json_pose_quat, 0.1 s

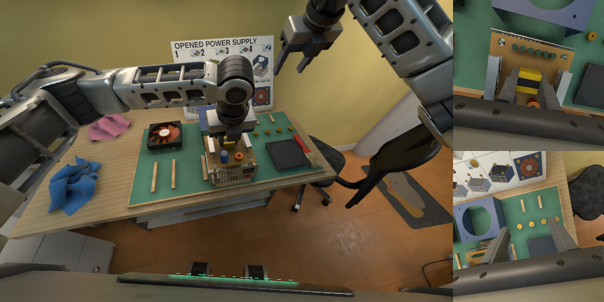R 572 -152 267, 39 10 -92, 24 -97 0, 63. L 417 12 125, 22 6 -97, 24 -97 0, 32. Base. Head 3 51. Camera 116 3 454, 62 3 -78, 5 -100 0
{"right": {"position": [0.572, -0.152, 0.267], "rotation": [0.027, -0.972, -0.118, -0.203], "gripper": 0.063}, "left": {"position": [0.417, 0.012, 0.125], "rotation": [0.014, -0.986, -0.120, -0.116], "gripper": 0.032}, "base": [0.000, 0.000, 0.000], "head": [0.046, 0.895]}

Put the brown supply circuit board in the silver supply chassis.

{"right": {"position": [0.572, -0.152, 0.268]}, "left": {"position": [0.417, 0.012, 0.106], "gripper": 0.000}, "head": [0.045, 0.895]}
